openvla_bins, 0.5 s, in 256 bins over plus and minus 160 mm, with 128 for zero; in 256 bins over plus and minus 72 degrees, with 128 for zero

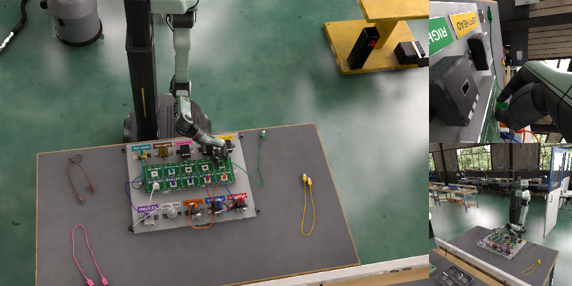R 26 95 2129, 22 94 26, 97 -23 -1, 0, tips 14 49 147, 20 78 150, 9 54 75, -14 51 68. Base. Camera 2754, 8 -48 -87

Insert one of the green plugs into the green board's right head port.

128 125 124 128 128 128 7 124 111 133 125 147 133 128 128 128 128 128 128 128 128 128
